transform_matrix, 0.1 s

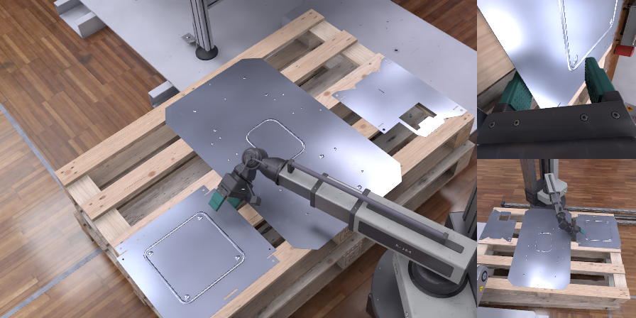R 645 -287 395, 64 46 -61, 50 36 79, 72. Base. Camera 500 749 1978, 4 -61 -79, -99 5 -9
matrix: -0.584 0.501 0.639 0.645 0.812 0.355 0.463 -0.287 0.005 0.789 -0.615 0.395; gripper: 0.072
base: 0.000 0.000 0.000

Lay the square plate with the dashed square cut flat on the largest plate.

matrix: -0.584 0.435 0.685 0.645 0.812 0.310 0.495 -0.287 0.003 0.845 -0.534 0.409; gripper: 0.032
